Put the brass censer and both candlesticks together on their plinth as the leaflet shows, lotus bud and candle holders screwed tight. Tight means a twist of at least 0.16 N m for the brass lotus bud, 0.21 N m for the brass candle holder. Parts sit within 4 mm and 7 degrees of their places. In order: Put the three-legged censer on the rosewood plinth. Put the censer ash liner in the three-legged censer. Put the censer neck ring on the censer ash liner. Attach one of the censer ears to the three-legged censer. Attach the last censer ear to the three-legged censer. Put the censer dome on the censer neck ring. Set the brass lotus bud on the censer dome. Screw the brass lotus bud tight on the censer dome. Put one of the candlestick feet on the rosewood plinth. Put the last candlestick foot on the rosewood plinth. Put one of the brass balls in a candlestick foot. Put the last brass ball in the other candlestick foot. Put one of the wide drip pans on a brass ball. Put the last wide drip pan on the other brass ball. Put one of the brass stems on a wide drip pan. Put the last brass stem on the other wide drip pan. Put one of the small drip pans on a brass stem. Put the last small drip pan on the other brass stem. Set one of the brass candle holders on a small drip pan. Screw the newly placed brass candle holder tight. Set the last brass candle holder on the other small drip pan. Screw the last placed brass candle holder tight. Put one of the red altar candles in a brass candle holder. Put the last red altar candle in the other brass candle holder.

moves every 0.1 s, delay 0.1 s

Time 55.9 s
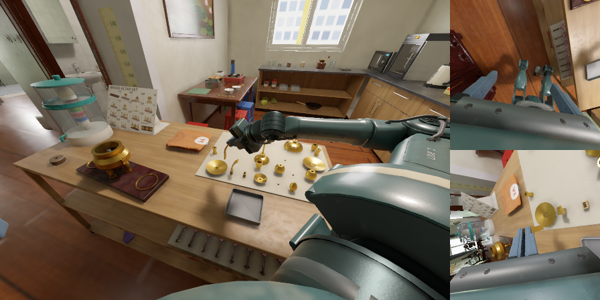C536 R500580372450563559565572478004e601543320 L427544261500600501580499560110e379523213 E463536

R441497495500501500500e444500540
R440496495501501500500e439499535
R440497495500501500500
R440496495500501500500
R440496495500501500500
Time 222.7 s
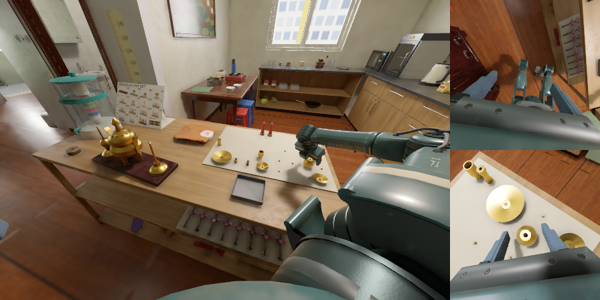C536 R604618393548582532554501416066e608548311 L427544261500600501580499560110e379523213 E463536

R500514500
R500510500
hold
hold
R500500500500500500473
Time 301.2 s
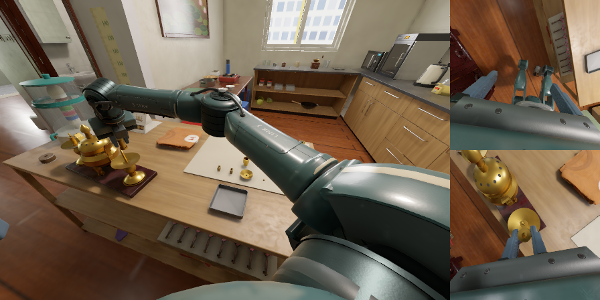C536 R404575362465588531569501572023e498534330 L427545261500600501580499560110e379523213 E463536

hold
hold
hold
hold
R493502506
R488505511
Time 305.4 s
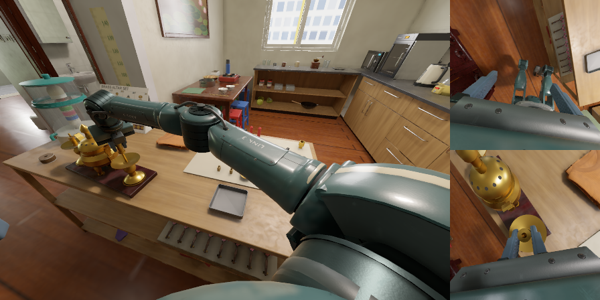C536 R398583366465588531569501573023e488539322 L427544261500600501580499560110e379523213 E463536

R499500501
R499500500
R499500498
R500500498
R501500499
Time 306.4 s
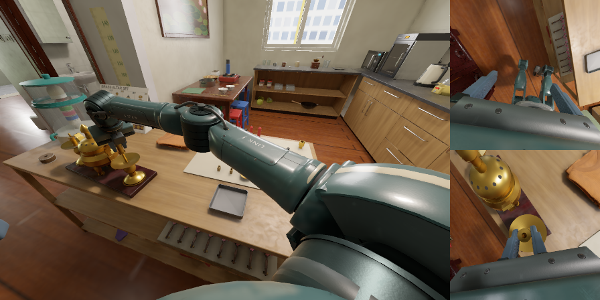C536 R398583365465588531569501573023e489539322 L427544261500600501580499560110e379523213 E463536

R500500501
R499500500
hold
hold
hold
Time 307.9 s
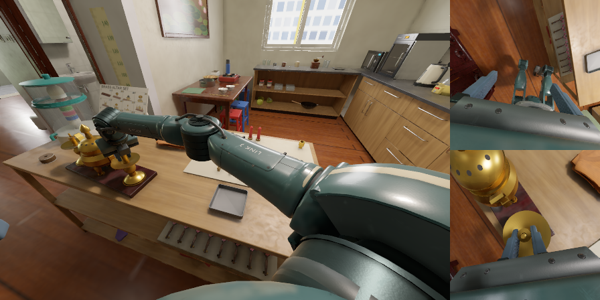C536 R398595365465588532569501572023e488545322 L427544261500600501580499560110e379523213 E463536

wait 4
R500501500
hold
hold
R500501500500500500515
R500500500
hold
hold
hold
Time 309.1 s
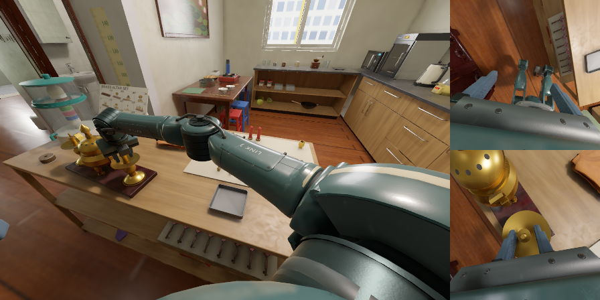C536 R398595365465588532569501572038e488545322 L427544261500600501580499560110e379523213 E463536

hold
hold
R500492500
R500483500
R501474500
R505471501500500500538
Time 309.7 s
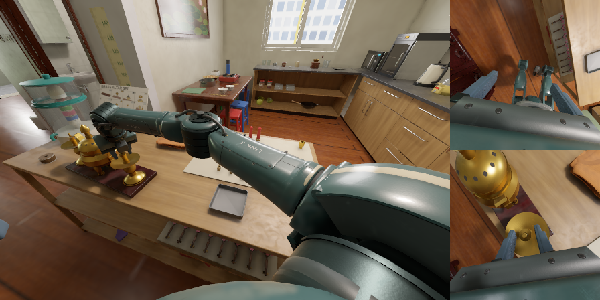C536 R398590365465588532569501573038e488543322 L427544261500600501580499560110e379523213 E463536

R518480502
R532493502
R541502503
R549509503499501500500
R554513503
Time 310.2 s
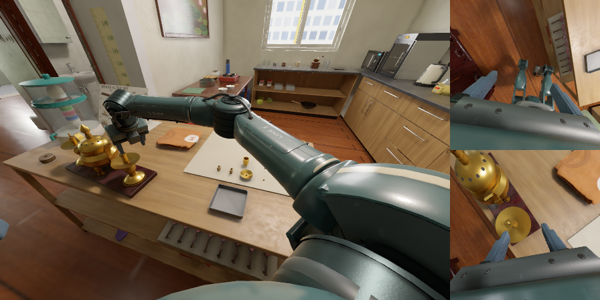C536 R413583367465588533569501572070e504537334 L427544261500600501580499560110e379523213 E463536

R556515503
R555515503499501499500
R556516502
R556516503e554503505
R555515503e552503501
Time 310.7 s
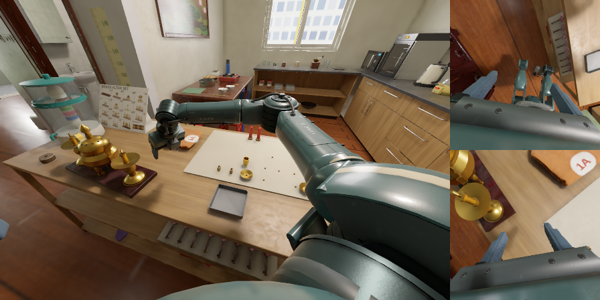C536 R444591369465588533570501571076e535540345 L427544261500600501580499560110e379523213 E463536

R555514503500501500500e551505497
R555515503e551506493
R555516503499501499500e550506490
R555514503e551506485
R554513503e548504482
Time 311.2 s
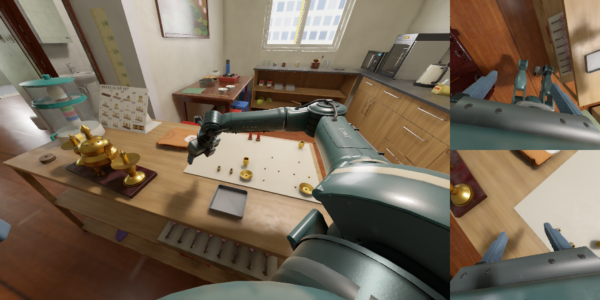C536 R474599371466588534571501570076e565543342 L427545261500600501580499560110e379523213 E463536

R555514503500501500500e547502478
R554514503
R555515503
R553514503499501499500
R551513503
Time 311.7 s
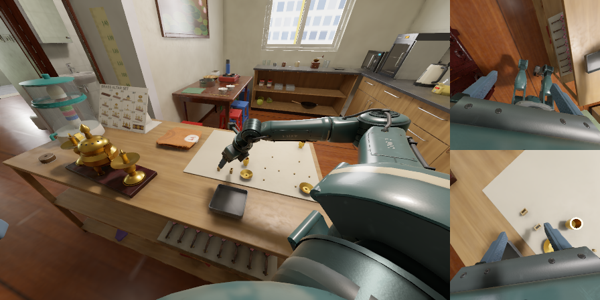C536 R505606374466588534572501569076e590544329 L427544261500600501580499560110e379523213 E463536

R544511502
R530507502
R518504501
R508502501
hold
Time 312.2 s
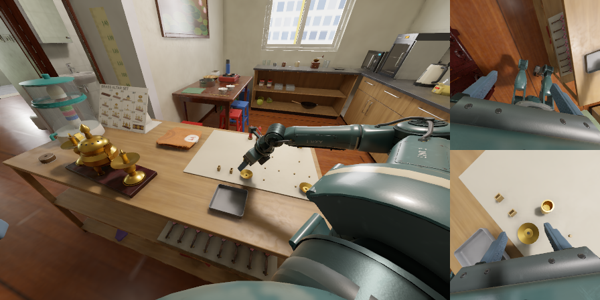C536 R523610375467588534572501569076e603544317 L427544261500600501580499560110e379523213 E463536

hold
hold
R500506500
R500512499
R500519499
R500524500
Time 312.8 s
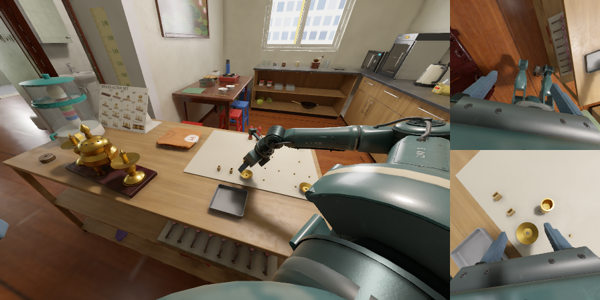C536 R522613375467588534573501569076e602544318 L427544261500600501580499560110e379523213 E463536

R500523500
R500519500501501500500
R500514500
R500510500500500500500
R500505500
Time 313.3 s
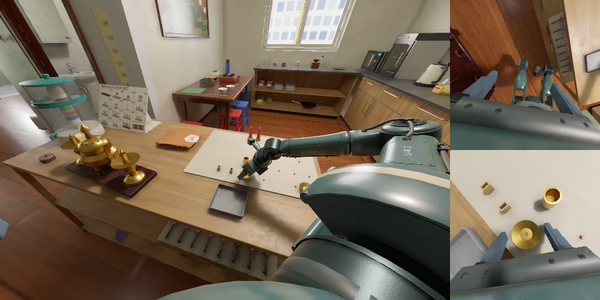C536 R522624375467588535573500568076e600546321 L427544261500600501580499560110e379523213 E463536

hold
hold
R500500500500500500473
hold
hold
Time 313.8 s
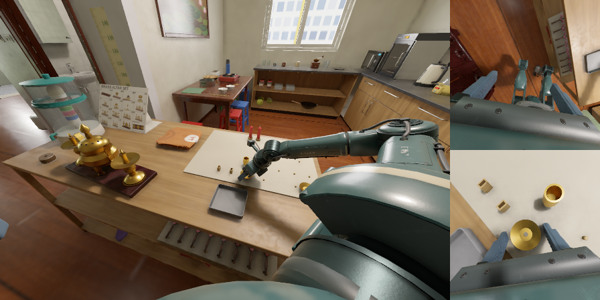C536 R522626375467588534573500568068e600546321 L427544261500600501580499560110e379523213 E463536

hold
hold
hold
R500500500500500500491
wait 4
R500493500
R499485500
R493475499
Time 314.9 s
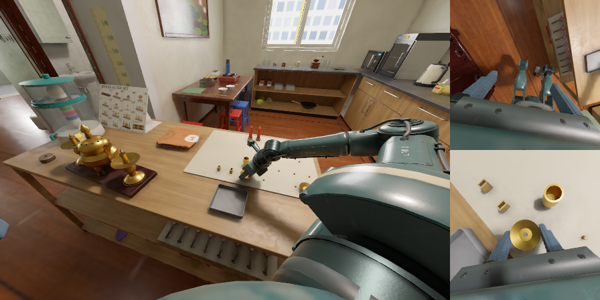C536 R522625375467588534573500568057e600546321 L427544261500600501580499560110e379523213 E463536

R484469498
R468472496500499500500
R452478494
R446481494e467498530
R445482493500499500500e462495530
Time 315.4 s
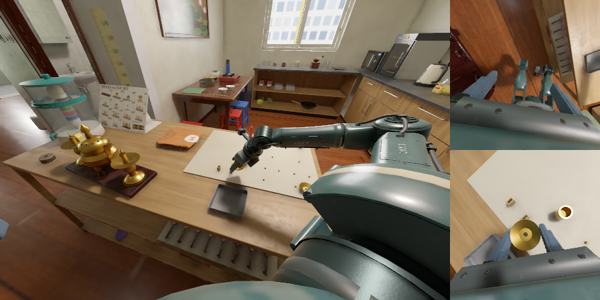C536 R509611373467588534572500569057e595545325 L427544261500600501580499560110e379523213 E463536

R445482493
R446483493
R445482493500499501500
R445482493
R445482493501499500500e449491515 Le500500499
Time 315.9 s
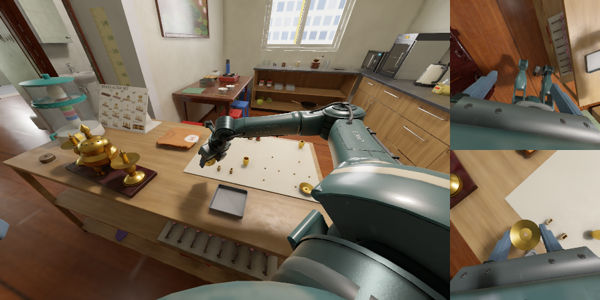C536 R478601368466588533571501570057e571543340 L427544261500600501580499560110e379523213 E463536

R445482493
R445481493500499500500
R445482493
R445482493500499501500
R446482493
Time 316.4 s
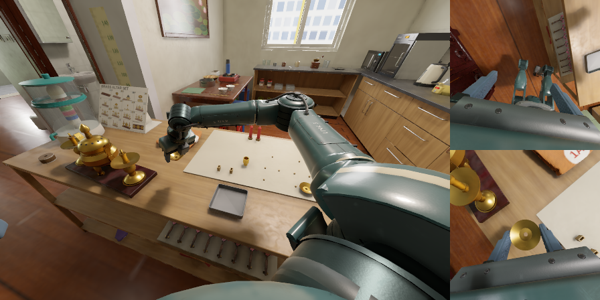C536 R448590364466588533570501571057e542539345 L427544261500600501580499560110e379522213 E463536

R445482493501499501500
R446482493501499500500e445489485
R448482494500499500500
R452484494
R464489496501499501500
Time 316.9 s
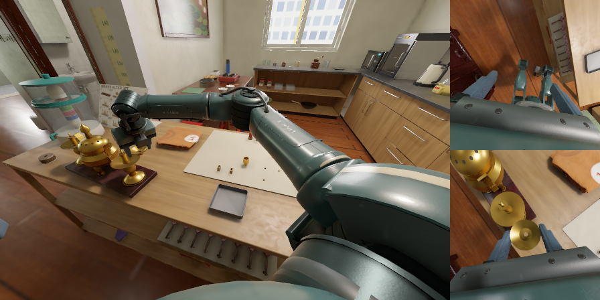C536 R418581359466589532569501572057e512535338 L427544261500600501580499560110e379523213 E463536

R478492498
R491496500
hold
R500500501
hold
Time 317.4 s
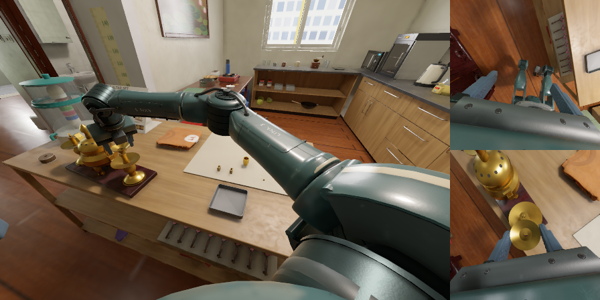C536 R407578358465588532569501573057e501534332 L427544261500600501580499560110e379523213 E463536

R499500501
R495501505
R489502510
R483503515
R482504517500500500500
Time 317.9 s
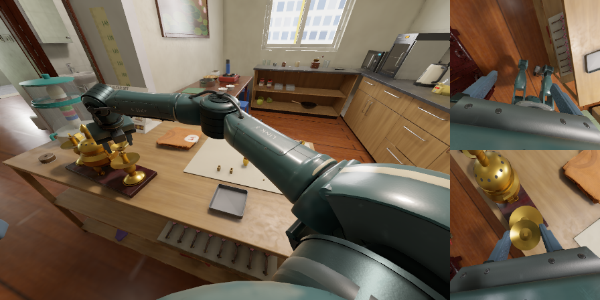C536 R403578361465588531569501573057e497535329 L427544261500600501580499560110e379523213 E463536

R487507513
R493508507
hold
R500501501
hold
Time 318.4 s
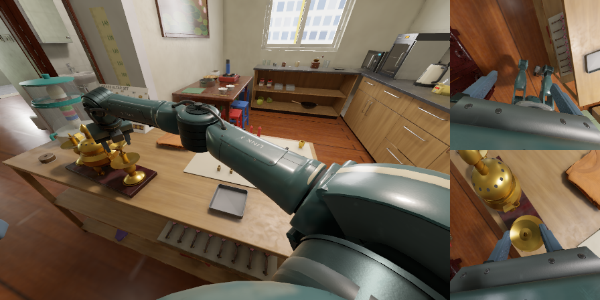C536 R398582365465588531569501573057e487538321 L427544261500600501580499560110e379523213 E463536

hold
R500502499
R500504499
R500506500
R500507500
R500507500
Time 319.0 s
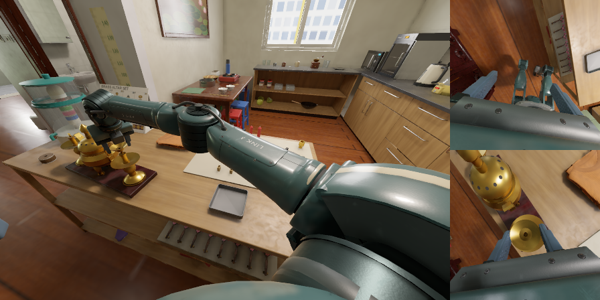C536 R398583365465588531569501573057e487539321 L427544261500600501580499560110e379523213 E463536

R500507500
R500508500
R500508500
hold
hold
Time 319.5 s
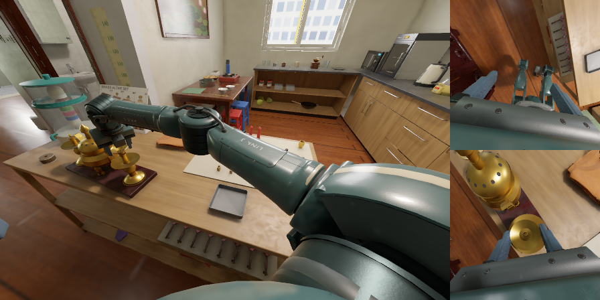C536 R398586366465588532569501573057e487540322 L427544261500600501580499560110e379523213 E463536

R501505500
R500496501
hold
R499497501
R498499500
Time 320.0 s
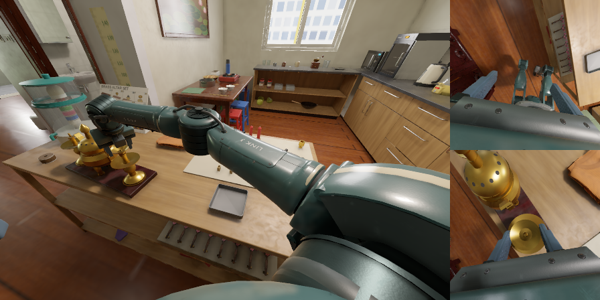C536 R398586366465588531569501573057e487540321 L427544261500600501580499560110e379523213 E463536

hold
R499500499
R500500498
R501500498
R501500499
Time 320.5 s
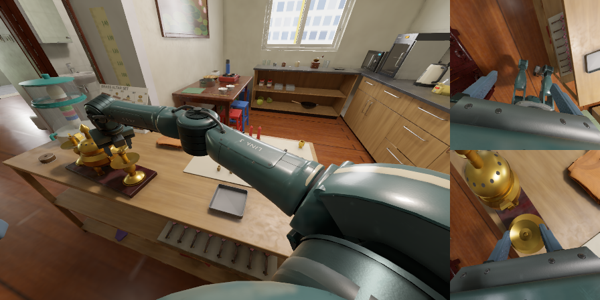C536 R398586365466588532569501573057e487540321 L427544261500600501580499560110e379523213 E463536

R502500500
R501500501
hold
R500499501
R499499501
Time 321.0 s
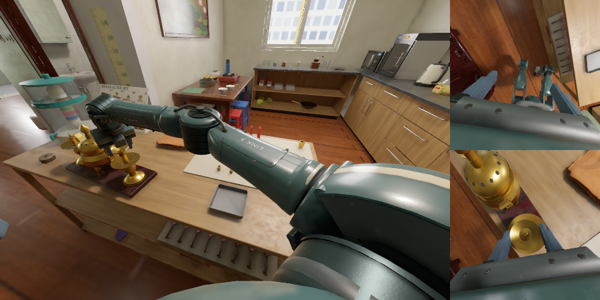C536 R398586365465588531569501573057e488540322 L427544261500600501580499560110e379523213 E463536

hold
R499500500
hold
hold
R500503500
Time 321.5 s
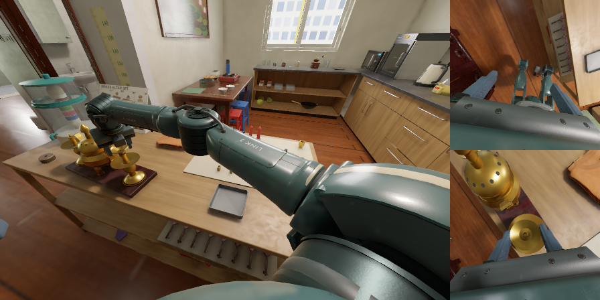C536 R398586365465588531569501573057e487540321 L427544261500600501580499560110e379523213 E463536

R500506500
R500505500
hold
hold
R500501500500500500514
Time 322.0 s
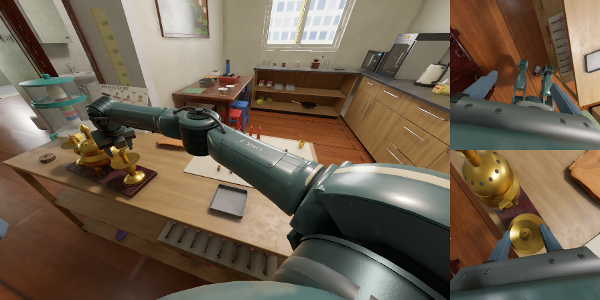C536 R398587365465588532569501573057e488541322 L427544261500600501580499560110e379523213 E463536

R500500500500500500513
hold
hold
hold
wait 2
R500491500
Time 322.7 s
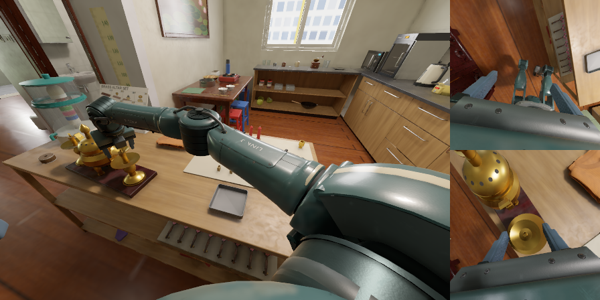C536 R398587365465588532569501573070e488541322 L427544261500600501580499560110e379523213 E463536

R501482500
R506474499
R513470499500499500506
R524482499500497500500
R534498498500495500500
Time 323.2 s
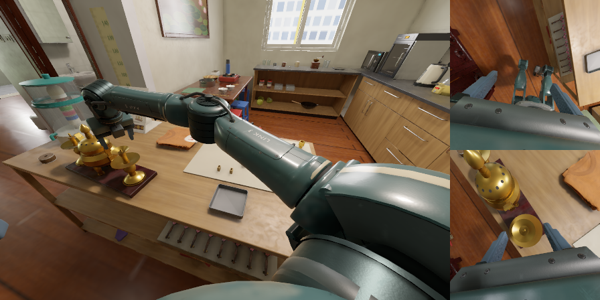C536 R402575365464588532568501574076e492535325 L427544261500600501580499560110e379523213 E463536

R540506498499495499500
R547508497499494499500
R554511495500493500500
R558513495499492500500
R558513496499492499500
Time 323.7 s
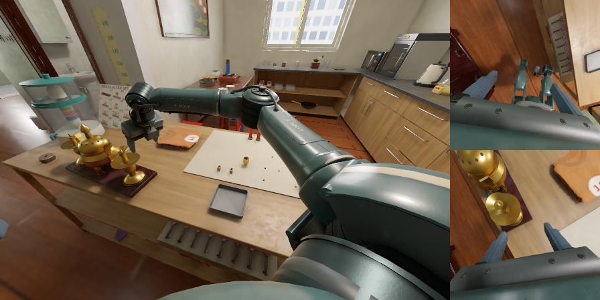C536 R428579364461588528559500581076e521535341 L427544261500600501580499560110e379523212 E463536

R558513496499493499500
R557514495499493500500
R557513495499492500500
R557513496500492499500
R558513496500493499500
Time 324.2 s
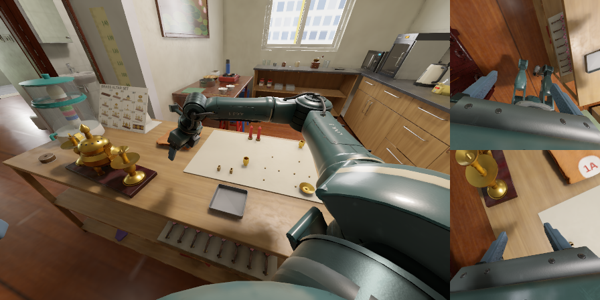C536 R460585362457588522547500588076e555540344 L427544261500600501580499560110e379523212 E463536

R557513495499493499500
R558513495499492500500
R558512496499492500500
R558512496500493499500
R556512495500493499500
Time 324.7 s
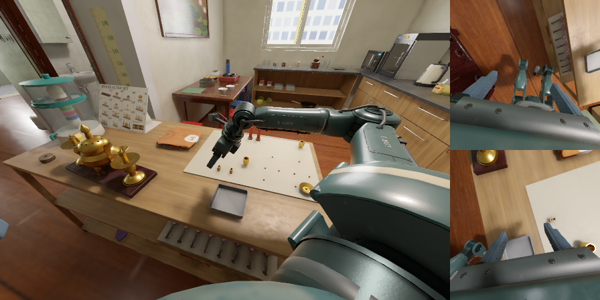C536 R492592360455588516534500594076e586543332 L427544261500600501580499560110e379523212 E463536

R557513495499492500500
R556512496499492500500
R557512496500493499500
R558512496500493500500e527500460
R557512495500493500500e523501461
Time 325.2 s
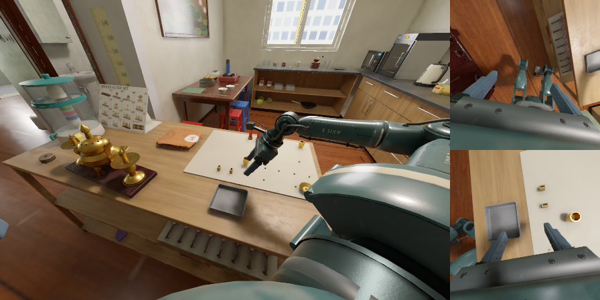C536 R524599358454588510520500598076e608542310 L427544261500600501580499560110e379523213 E463536

R556511495500492500500e517501465
R557512496500492499500e514500469
R557512496500493499500e510501472
R557512496500493500500e508501476
R557512495500492500500e506501480
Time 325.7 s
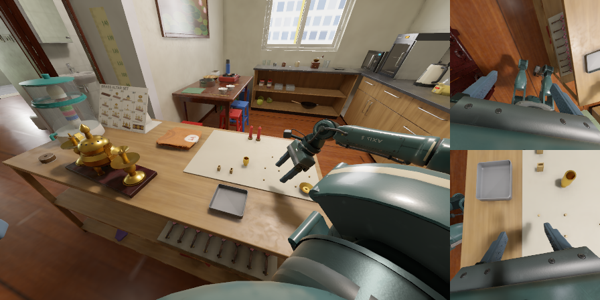C536 R555605356453588503506500600076e617543291 L427544261500600501580499560110e379523213 E463536

R555511496500492499500e503503484
R551510496500493499500
R537508497500495499500
R523505498500497500500
R511502499
